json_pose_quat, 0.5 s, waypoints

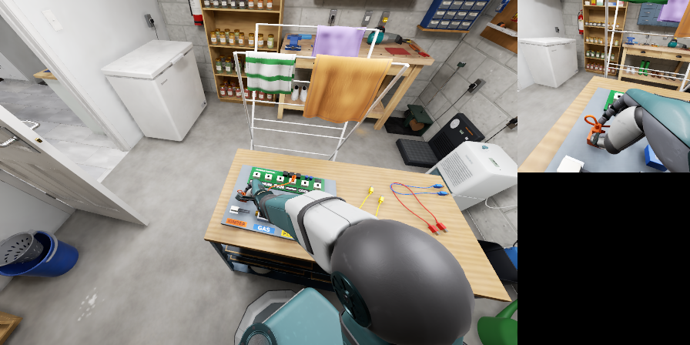R 128 584 58, -40 41 -82, 75 66 -3, 9, tips 15 29 124, 16 63 125, 6 43 70. Base. Head 58 52. Camera -20 237 684, 33 52 -79, 85 -53 0
{"arm": {"position": [0.128, 0.584, 0.058], "rotation": [0.280, -0.395, -0.868, -0.110], "gripper": 0.009, "thumb": [0.015, 0.029, 0.124], "index": [0.016, 0.063, 0.125], "middle": [0.006, 0.043, 0.070]}, "base": [0.000, 0.000, 0.000], "head": [1.013, 0.908]}

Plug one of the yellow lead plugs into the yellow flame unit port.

{"arm": {"position": [0.129, 0.582, 0.064], "rotation": [0.281, -0.395, -0.868, -0.109], "gripper": 0.020, "thumb": [0.015, 0.021, 0.124], "index": [0.015, 0.071, 0.125], "middle": [0.006, 0.043, 0.074]}, "head": [1.010, 0.907]}
